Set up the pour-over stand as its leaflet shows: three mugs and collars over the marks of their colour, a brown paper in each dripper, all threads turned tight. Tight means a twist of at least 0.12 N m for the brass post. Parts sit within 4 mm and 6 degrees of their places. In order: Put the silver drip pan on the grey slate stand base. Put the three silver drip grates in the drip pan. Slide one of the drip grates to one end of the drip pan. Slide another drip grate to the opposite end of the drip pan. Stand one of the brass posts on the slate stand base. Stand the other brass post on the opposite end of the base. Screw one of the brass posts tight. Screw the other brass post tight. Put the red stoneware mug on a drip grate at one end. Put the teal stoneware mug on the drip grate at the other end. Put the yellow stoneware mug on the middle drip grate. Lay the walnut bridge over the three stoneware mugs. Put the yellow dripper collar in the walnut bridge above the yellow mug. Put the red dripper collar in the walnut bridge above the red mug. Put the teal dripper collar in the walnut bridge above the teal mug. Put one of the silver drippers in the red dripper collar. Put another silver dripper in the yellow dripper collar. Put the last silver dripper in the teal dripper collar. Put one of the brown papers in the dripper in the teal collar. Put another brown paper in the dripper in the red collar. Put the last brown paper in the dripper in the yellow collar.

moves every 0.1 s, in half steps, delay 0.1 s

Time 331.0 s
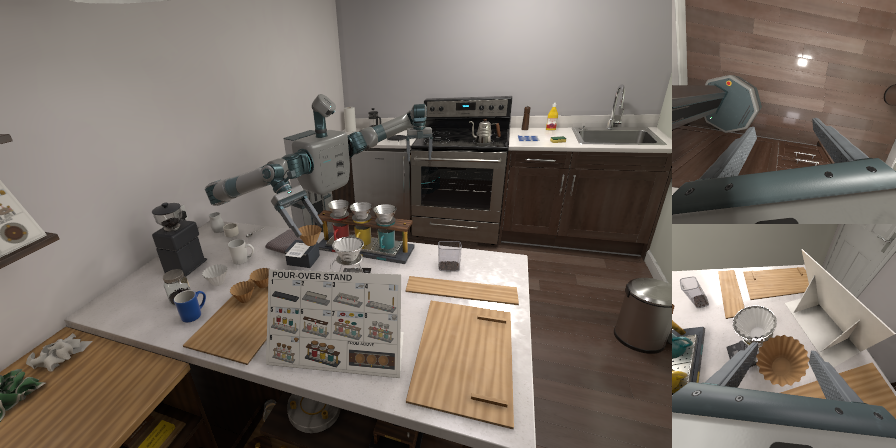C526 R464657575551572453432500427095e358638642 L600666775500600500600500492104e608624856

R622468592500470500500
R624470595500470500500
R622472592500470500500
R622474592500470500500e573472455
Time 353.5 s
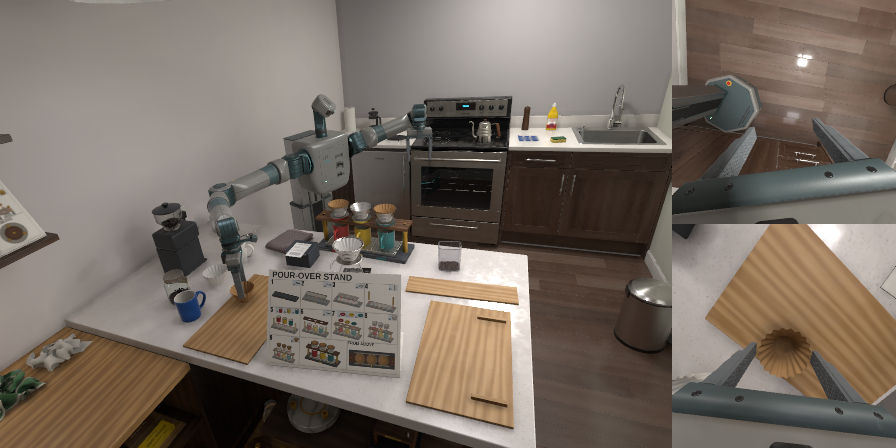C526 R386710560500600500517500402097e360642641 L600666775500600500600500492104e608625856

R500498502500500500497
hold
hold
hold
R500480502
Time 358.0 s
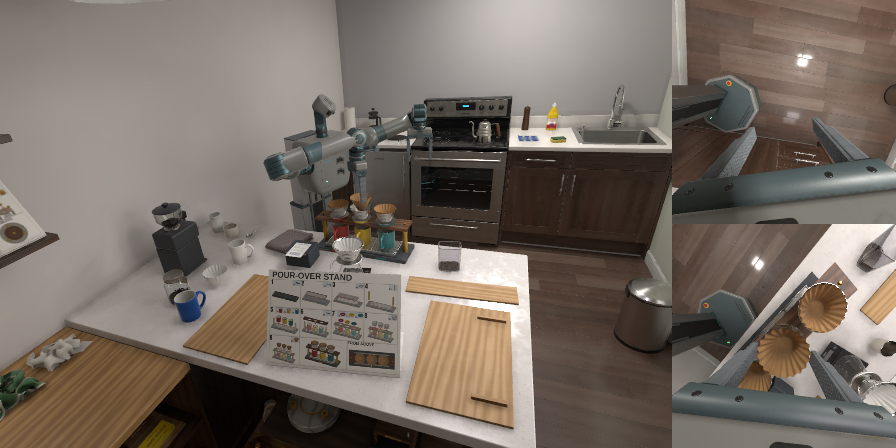C526 R511660643500600500517500402096e429608622 L601666776500600500600500492104e608625856

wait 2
R496500500
hold
R494500498
hold
R496498500
hold
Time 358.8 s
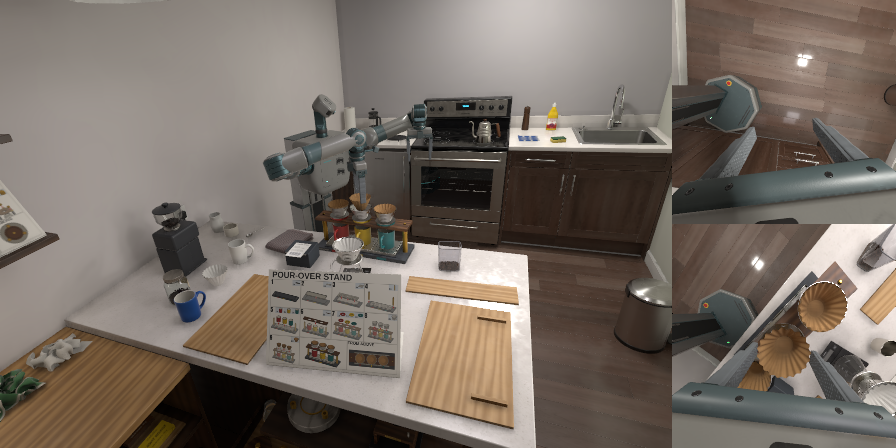C526 R510660643500600500517500402096e429609622 L601666776500600500600500492104e608625856

hold
R498518502
R496538502
R496550502
R496548502
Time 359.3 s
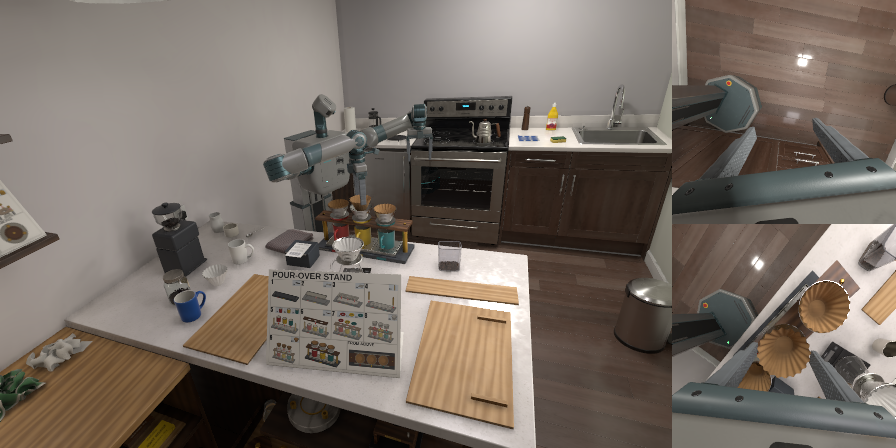C526 R510665643500600500517500402096e429611621 L601666776500600500600500492104e608625856

R498536502
R498524502
hold
R496506500
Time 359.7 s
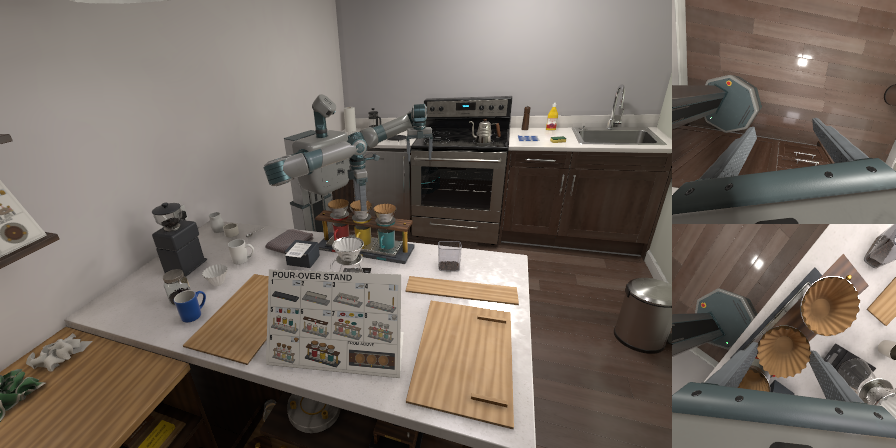C526 R510669643500600500517500402096e429614620 L601666776500600500600500492104e608625856

R496502500
hold
hold
R498498502500500500514
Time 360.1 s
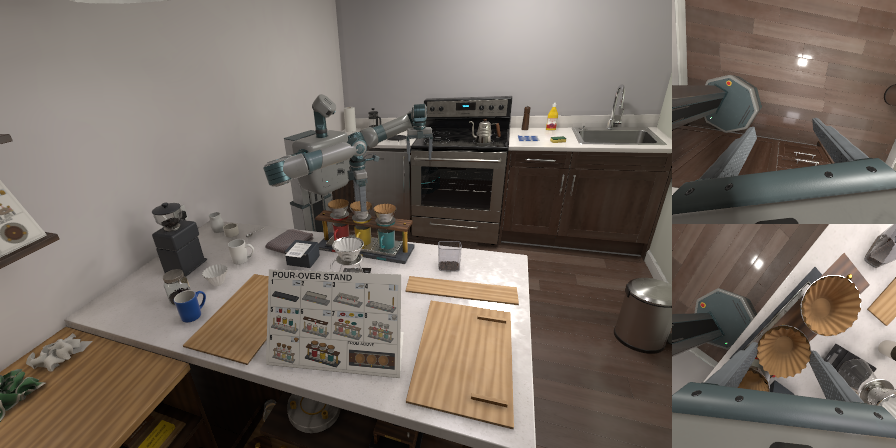C526 R510670643500600500517500402101e429614620 L601666776500600500600500492104e608625856

hold
hold
hold
R498494500
R498474500
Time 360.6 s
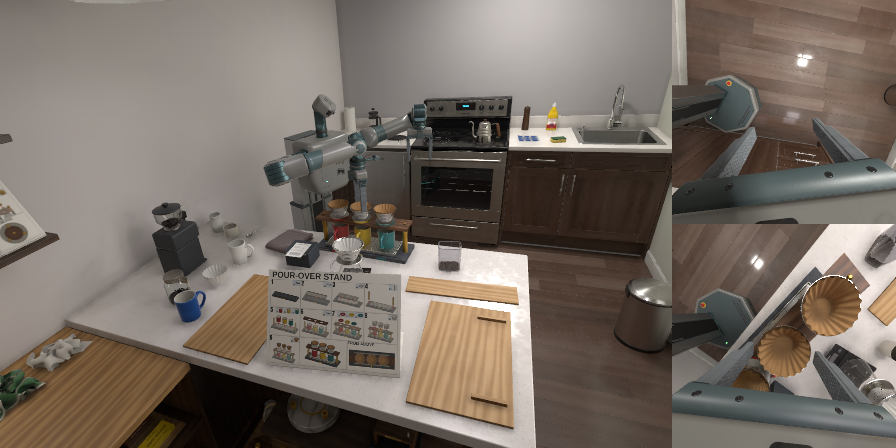C526 R510669643500600500517500402110e429614620 L601666776500600500600500492104e608625856

R498446500
R496416502e507458513
R496396502e509446517
R496398502e509446519
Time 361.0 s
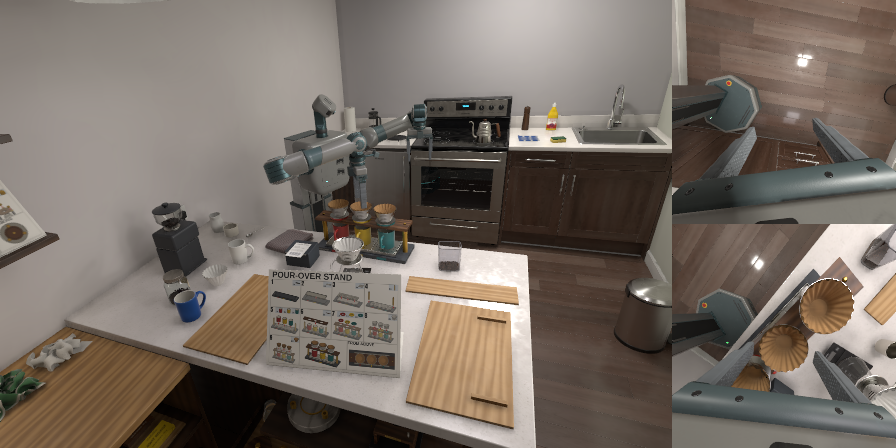C526 R510661643500600500517500402110e429609622 L601666776500600500600500492104e608625856

R498410502
R498434502
R498454500
R496472500
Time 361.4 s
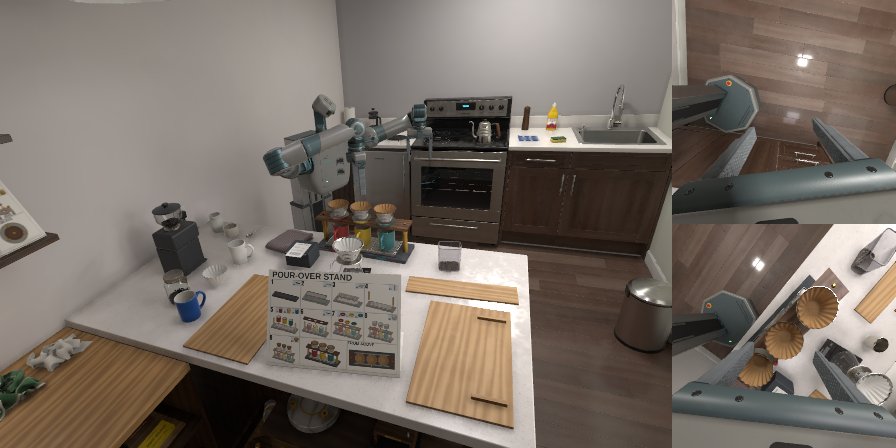C526 R510648643500600500517500402110e430602624 L601666776500600500600500492104e608625856

R496482500e502482506
Re500484506
hold
hold
